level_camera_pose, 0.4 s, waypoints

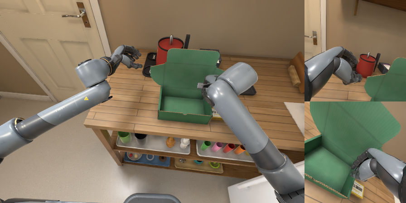R 227 464 392, 0 100 -1, 11 1 99, 4, tips 17 37 124, 24 57 125, 6 57 125, -13 40 67. L -60 369 506, 73 59 34, 21 27 -94, 36, tips 17 -21 124, 26 -73 125, 6 -73 125, -15 -73 121. Base. Head 2 52. Camera 592, 0 79 61, 100 0 0
R557616348500600499511501599004t500500500i500500500m500500500r500500500 L485592377573559534521527406036t500500500i500500500m500500500r500500500 B500500500 E500500

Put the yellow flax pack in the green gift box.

R566617346500600500511500599058t500471500i503528500m500529500 L485592376573559534521527406035m500501500r500499500
